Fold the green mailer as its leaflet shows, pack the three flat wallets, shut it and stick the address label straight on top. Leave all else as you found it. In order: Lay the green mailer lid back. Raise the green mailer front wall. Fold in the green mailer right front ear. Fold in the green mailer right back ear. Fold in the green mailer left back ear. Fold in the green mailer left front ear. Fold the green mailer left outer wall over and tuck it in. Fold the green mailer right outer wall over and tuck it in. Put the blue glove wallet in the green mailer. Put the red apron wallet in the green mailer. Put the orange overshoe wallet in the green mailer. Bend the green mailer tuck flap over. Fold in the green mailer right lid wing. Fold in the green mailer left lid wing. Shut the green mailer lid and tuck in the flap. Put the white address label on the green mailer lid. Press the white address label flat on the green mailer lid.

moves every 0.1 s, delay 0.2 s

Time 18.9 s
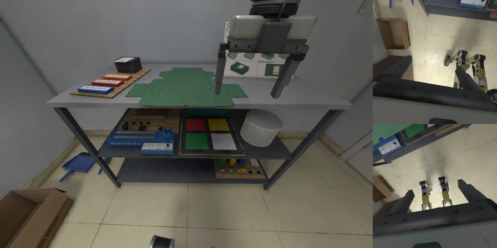C539 R533533314500600500599500485110e590489271 L387529304500600500599500485110e389486233 E508539

hold
R500498500 L500498500
R500494500e500494500 L500494500e500494500
R500489500e500488500 L500489500e500488500
R500484500e500483500 L500484500e500483500
R500480500e500481500 L500480500e500481500
R500475500e499479500 L500475500e501479500
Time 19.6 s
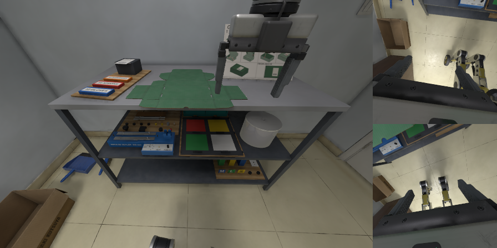C539 R533532314500600500599500485110e590490271 L387529304500600500599500485110e389486233 E508539

R500475500e499479500 L500475500e501479501
R500479500e500479500 L500478500e500480500
R500481500e500480500 L500481500e500480500
R500482500e500481500 L500482500e500480500
R500481500e500481500 L500481500e500480500
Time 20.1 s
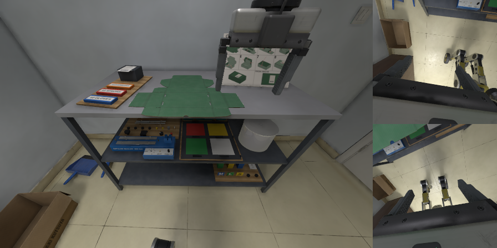C539 R533531314500600500599500485110e590490271 L387528304500600500599500485110e390486233 E508539

R500480500e500480500 L500480500e500480500
R500480500e500480500 L500481500e500480500
R500480500e500480500 L500480500e500480500
R500480500e500480500 L500480500e500480500
R500481500e500480500 L500481500e499481500
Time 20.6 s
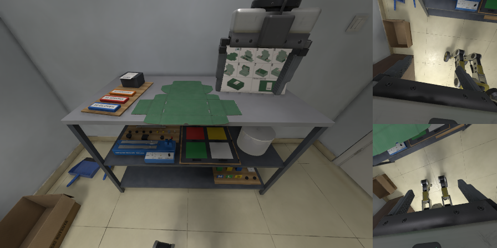C539 R533531314500600500599500485110e590490271 L387528304500600500599500485110e390486233 E508539

R500480500e500480500 L500480500e500480500
R500480500e500480500 L500480500e500480500
R500480500e500480500 L500480500e500480500
R500480500e500480500 L500480500e500480500
R500481500e500480500 L500481500e500480500
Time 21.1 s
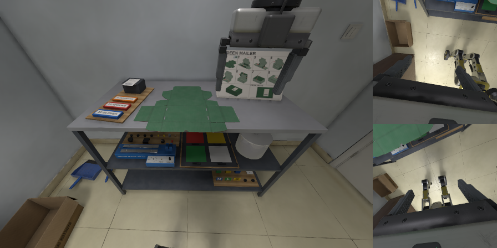C539 R533531314500600500599500485110e590490271 L387528304500600500599500485110e390486233 E508539

R500482500e500481500 L500482500e500481500
R500485500e501482501 L500485500e499482499
R500489500e502485501 L500489500e498485499
R500495500e501492501 L500495500e499492500
hold
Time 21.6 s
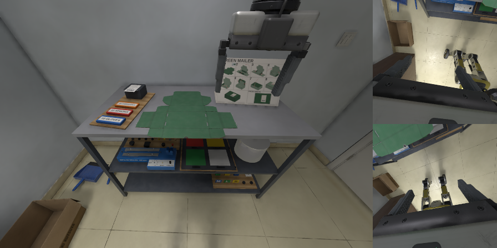C539 R533532314500600500599500485110e590490271 L387529304500600500599500485110e390486233 E508539

hold
hold
hold
L500499500
B505500502
B515500505
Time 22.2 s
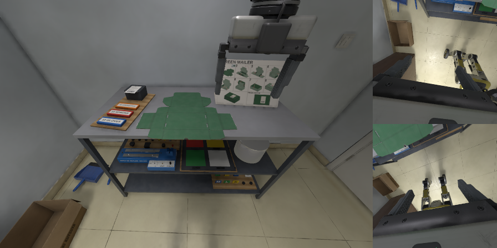C539 R533533314500600500599500485110e590489271 L387530304500600500599500485110e389486233 E508539

B529500509
B542501514
B552501517
B557501519
B560501520
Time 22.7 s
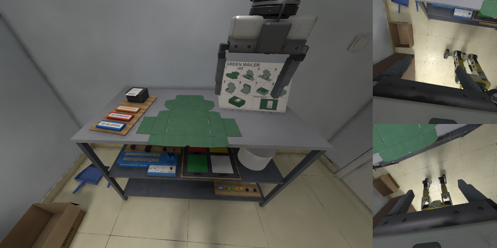C539 R533533314500600500599500485110e590489268 L387529304500600500599500485110e389486231 E508539

B559501520
B554501518
B546501515
B535500512
B523500508
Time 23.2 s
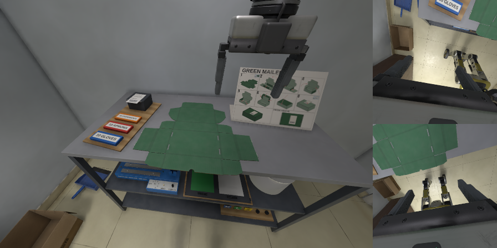C539 R533533314500600500599500485110e590489268 L387530304500600500599500485110e389485230 E508540

B510500503
hold
hold
hold
hold
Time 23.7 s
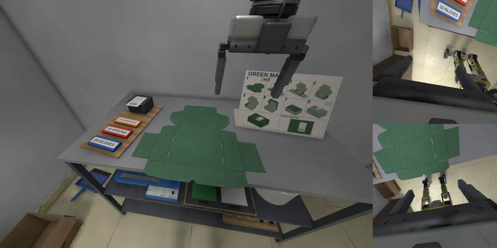C539 R533533314500600500599500485110e590489272 L387529304500600500599500485110e389486233 E508539

hold
hold
E499501
E488509
E473520
E463527
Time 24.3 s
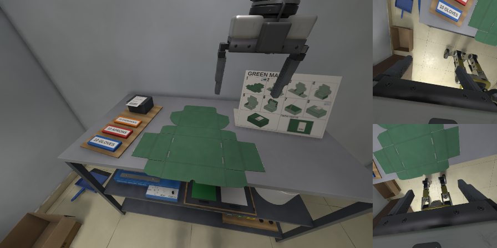C539 R533533314500600500599500485110e590489272 L386529304500600500599500485110e389485232 E508540

E470522
hold
hold
hold
hold
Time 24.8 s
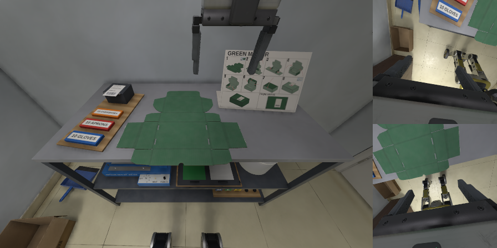C545 R520531319500600500600500499110e583487285 L377527288500600500600500499110e390483218 E500546

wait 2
R490512501501515516460 L506515505503502498460
R479523503501530532460 L512529510506504496460
R478519504497535538460 L514534512506505495460
R480509504492535539460e542527486 L514533512506505495460
R483500506488535538460 L513534512507505495460
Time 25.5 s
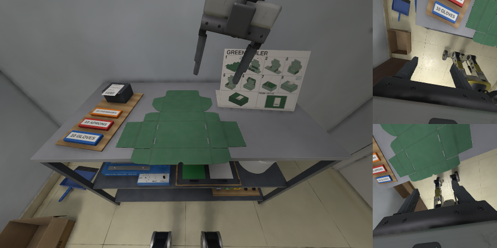C545 R516536319478597504595523478070e591492284 L379534290503600504600497497070e387487216 E500546

R487493507484534537470 L514533511507505495460e491516498
R492487508479531537500 L515532513507507494500e491516500
R496482509476527538500 L516531514508508494500
R500478512475524538500 L518530515508509494500
R506476514473522538500 L519529516508510494500
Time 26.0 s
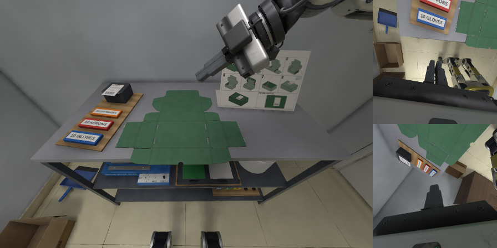C545 R507535323424563516530556422000e610506276 L387552297514598516598488485000e381496216 E500546

R513476518471521538500 L519528518509512494500
R519477522470519538500 L521526518509512494500
R525483527469518537500 L521524519509511495500
R530490531468518536500 L521524520508510496500
R533497533467516535500 L521523522507508497500
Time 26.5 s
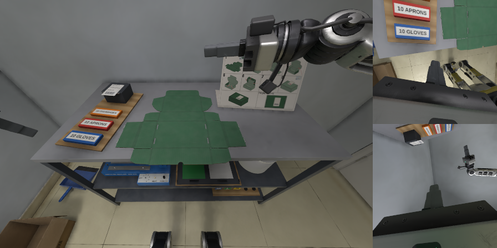C545 R512522331407512534466503406000e620523268 L398568306530592527591481463000e375508220 E500546

R534504533465514535500 L520521524506504498500
R533513533464512535500 L519519526505500499500
R531519532463510534500 L519518527503498500500
R528526531462509534500 L518516528502495502500
R524531530463509534500 L518515529501492503500
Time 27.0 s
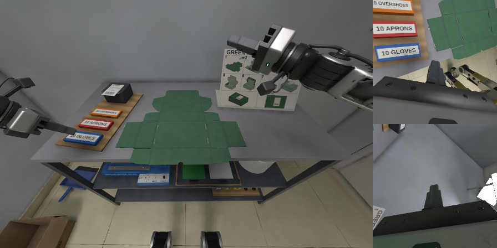C545 R530522349424485563468425443000e622541264 L410580318538586534585482450000e371522231 E500546

R521538530462510533500 L518515529501491503500
R516544528461510532500 L517514530501490503500
R510552525460511530500 L516514529501490504500
R506559521458512527500 L517514529501490504500
R503563516457514524500 L518515530500490503500
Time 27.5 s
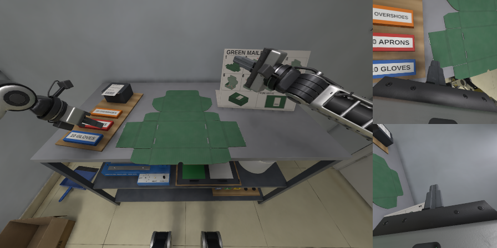C545 R543541366445497583524404512000e619553265 L420589334529587540592487462000e373545247 E500546

R500565511457516522500 L517514530500490503500
R500564507458521520500 L517514529501490504500
R502561503460526518500 L517514529501490504500
R505558499462531515500 L517514529500490503500
R507555494463535511500 L517514529500490503500
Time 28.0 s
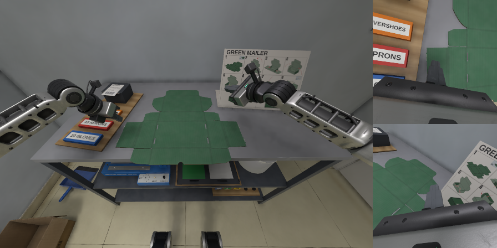C545 R545576374462544581572459556000e610561273 L429597351515588545598493481000e384561265 E500546

R509547488466538506500 L517514528501490504500
R510538484470537502500 L516513526501491503500
R506522488482524500500 L510507516501495502500
R502507496494508499500 L503502505
R501501499499501499500 L500500500500500500500
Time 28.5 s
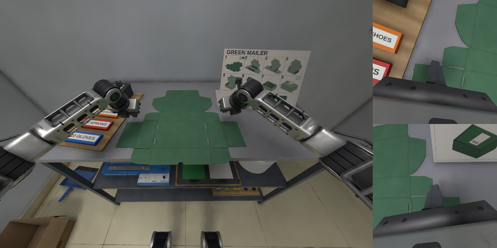C545 R548603369495585552600500508000e594569284 L439605366501588547600499499000e400567280 E500546

hold
R500500500 L500500500
R500502500 L500502500
R501513500 L500513499
R501524499 L501524499
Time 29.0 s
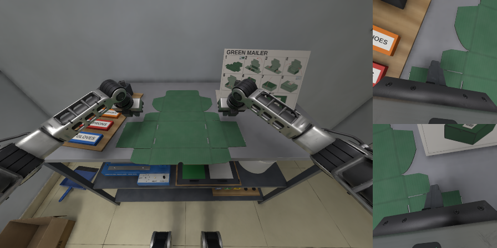C545 R549605368500588547600500501000e592569286 L440605368500588547600500501000e402567282 E500546

R501521499 L501521500
R501512499 L501512499
R500505500 L500505499
hold
R500503500
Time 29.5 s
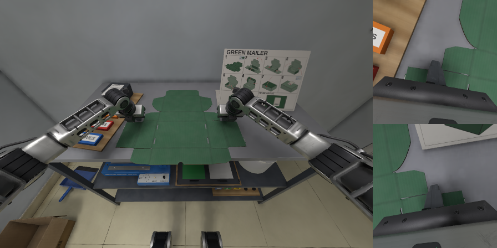C545 R549613368500588547600500501000e591572284 L440613368500588547600500500000e402570280 E500546

hold
R500503499 L500503498
R500502493 L500503493
R500502486 L500502486
R500502480499500500500 L500502479
R500501475 L500502475
R501501471 L500502472
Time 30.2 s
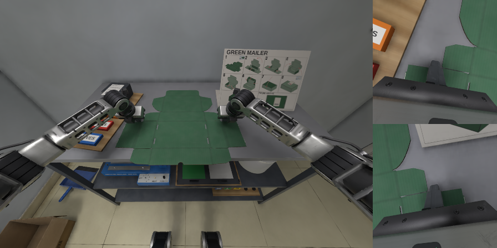C545 R549613365500588548600500501000e593572282 L440613365500588548600500500000e401571278 E500546

R501501469e516500485 L500502468e483497483
R500501469 L500502468
R500501471 L500502470
R500501477 L500502475
R500501483 L500502481
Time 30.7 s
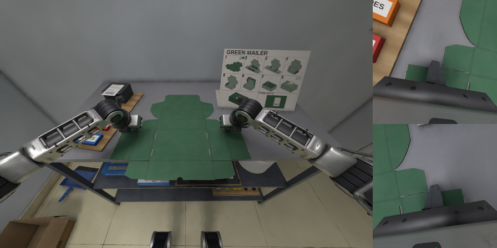C545 R549613350500588548600500501000e601574274 L440613350500588548600500500000e393571270 E500546

R500501490 L500502489
hold
hold
hold
R499481506499500503540 L508485494499500500540
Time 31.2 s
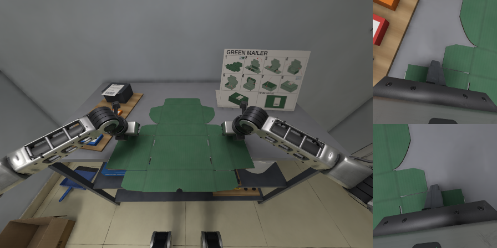C545 R549613342500588547600500501000e604574270 L440613343500588548600500500000e389570265 E500546

R498464511499500507540 L517471486498500500540
R496467516498500516540 L529473478498500500540
R494482518497499525540 L539485470497500500540
R494489520497498529540 L544491467497500500540
R494490520497498530539 L545494466498500500540
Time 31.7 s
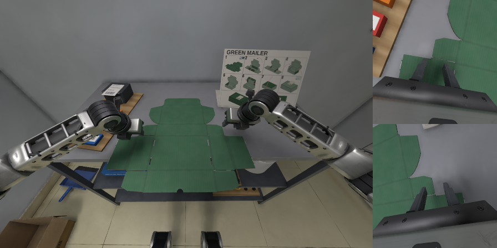C545 R548602348484588545598518501056e605571272 L450604335500589545600500500054e391570268 E500546

R493489521497499531500 L545500468498500500530
R492489520497499531500 L546505470
R493490520497499531500 L548509471e539517514
R493490520497499530500 L548511471
R492490520497499530500 L547512472
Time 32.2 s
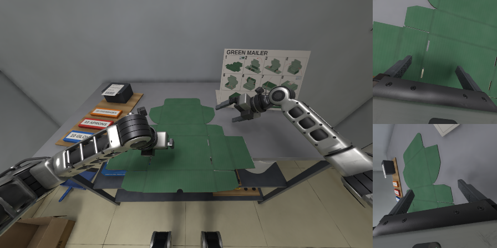C545 R544596359436567539573569501110e604574271 L475603317500591542600500500110e407579276 E500546

R492490520497499530500 L544512473
R492490519496499530500 L527507483
R493491518497499528500 L509502495
R495494511498499517500
R498499504499500506500
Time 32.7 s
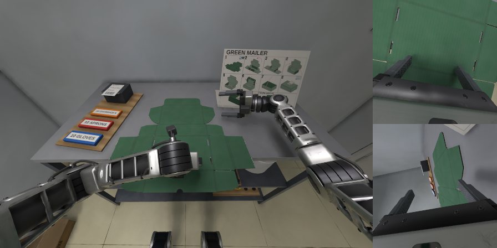C545 R540590370409523534523597496110e590579278 L495608304499591542600500501110e428587280 E500546

hold
hold
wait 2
R501500499
hold
R501501500
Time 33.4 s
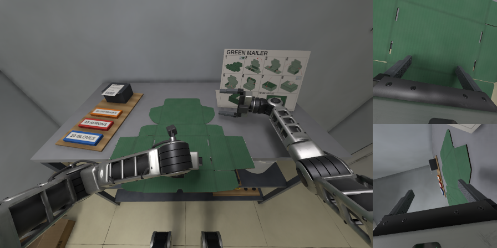C545 R540590372407514534513599495110e585579281 L495608305500591542600500500110e429587280 E500546

hold
hold
hold
R500504500 L500510499
R500509499 L500519497
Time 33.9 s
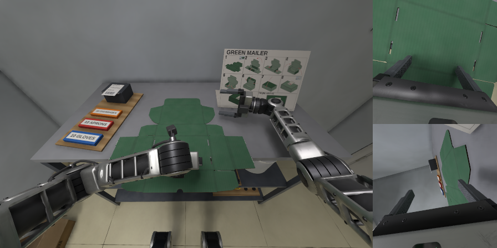C545 R540590371407514534513599495110e586579281 L495608305500591542600500500110e429587280 E500546

R500512499 L500517498
R500512499 L501511499
R500511499
R500511499 L500503500
hold
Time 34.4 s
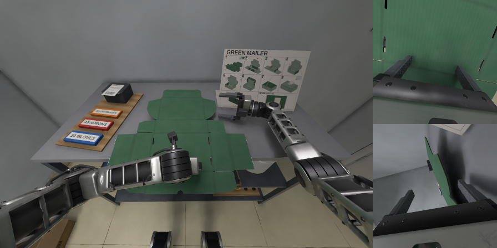C545 R540595371407514534513599495110e584580281 L495615304500591542600500500110e427589277 E500546

R500502500
hold
hold
R486500504
R472500507
R467500507
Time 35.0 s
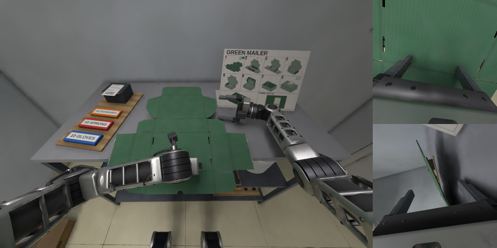C545 R540597371407514534513599495110e584580281 L495615304500591542600500500110e427589277 E500546

R468500507 L500500500
R468500508500499500500 L500497501
R470500507 L502494503501500500500
R482500504 L505490509503500500500
L508488517505500500500
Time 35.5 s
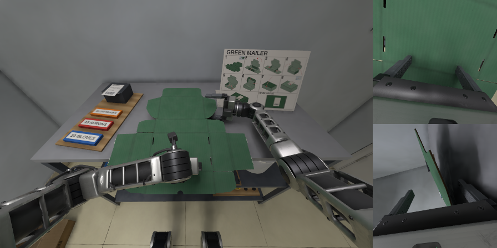C545 R523597375407514533513599495110e575581285 L495615304500591542600500500110e427589277 E500546

L513489530509500500500e510490515
L517494539511500500500e512488516
L516502537510500500500e510492511
L511509529507500500500
L506512517504500499500
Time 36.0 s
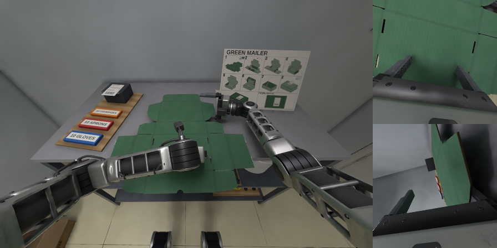C545 R519597376407514533513599495110e572580286 L501610316499585553600500501110e432585283 E500546

L501514506
L500512501500500500500
hold
hold
R500484494506499500500e512506491
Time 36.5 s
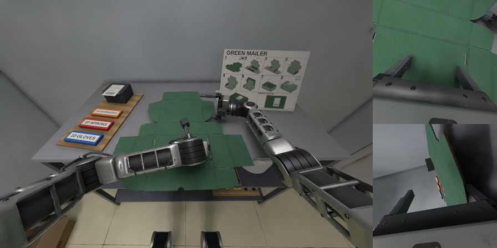C545 R519597376407514533513599496110e572580287 L504612325499580560600500501110e434585285 E500546

R500467486512498500500
R501462479513496500500
R501464476513495501500
R501469471511494501500
R501474467509492501500
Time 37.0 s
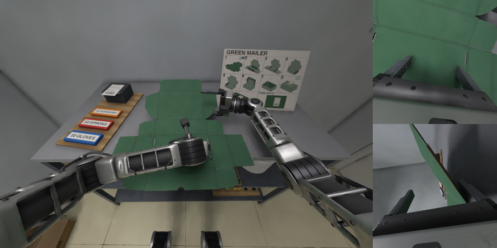C545 R519586370406509532513599510110e578584281 L504612325499580560600500501110e434584285 E500546

R502481464506489501500
R502488461503487501500
R502498460500487500500
R503506460499487500500
R502512464499489500500
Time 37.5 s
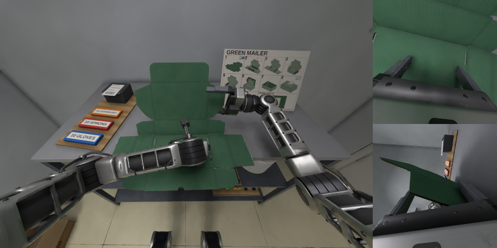C545 R520573351401504516508596527110e585587273 L504612325499580560600500501110e434584285 E500546

R502515470500493500500
R501518475e508506480
R501520479497499500500
R500520483
R500519486495500499500
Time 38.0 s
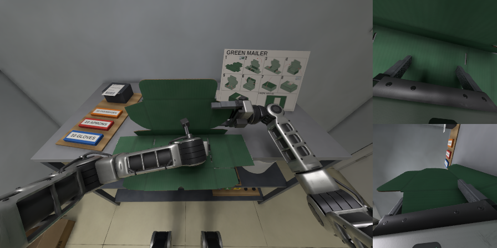C545 R521577333400503501503595531110e590591263 L504612325499580560600500501110e434585285 E500546

R500517489
R500515492495499499500
R500508500
R499501511495499499500
R499496523
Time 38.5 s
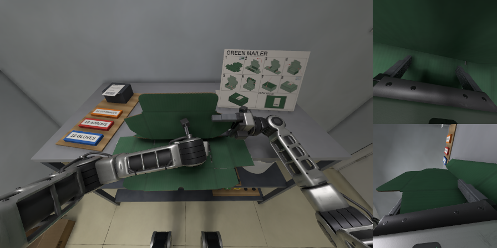C545 R521583326400502502503595531109e591593256 L504612325499580560600500501110e434585285 E500546

R500494531
R500497535
R500501536499500500500
R499508535
R501514533499501500500
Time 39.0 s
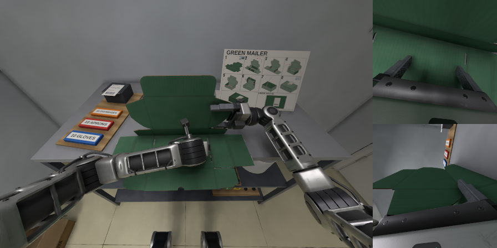C545 R521580337400503500503596528110e588590267 L504612325499580560600500501110e434585285 E500546

R507516527499503500500
R516516520500504500500
R532510510
R545503502 L498510501497500500500
R551500497 L491500505490500500500
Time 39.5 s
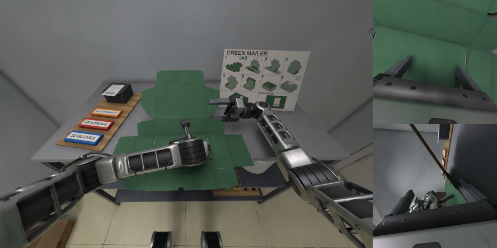C545 R524587352400503503503596528110e581584279 L504612325499580560600500501110e434585285 E500546

R549499493501500500500 L481489511481500500500
R538497478506501497500e528501476 L469484523475500500500
R526496462511502494500e533510456 L464486528474501499500
R517495451514502493500e533512443 L476492519483500499500
R511495450515502493500 L492497506
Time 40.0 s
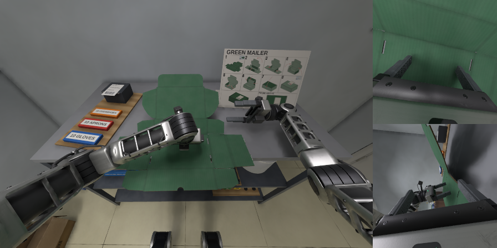C545 R548586347400504505506595531110e593581273 L496609330499592539600501501110e431580287 E500546

R506496467509501496500
R502498489503500499500
L500501500500500500500
R499501501
hold
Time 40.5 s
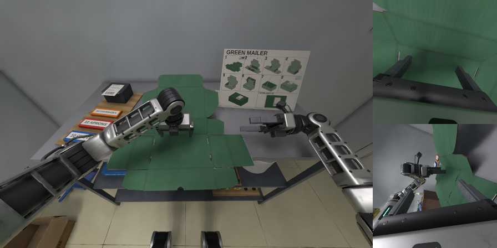C545 R554584329401513510516586548110e605585252 L490606335500597524600500501110e429576290 E500546

hold
L500501500
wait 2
L500501500 B498500500
B490500500
B475500500
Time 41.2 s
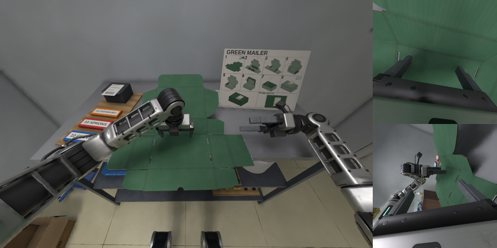C545 R554584329401513509516586548110e604585252 L490606335500597524600500501110e429577290 E500546

B462500500
B457500500
B462500500
B477500500
L500501501
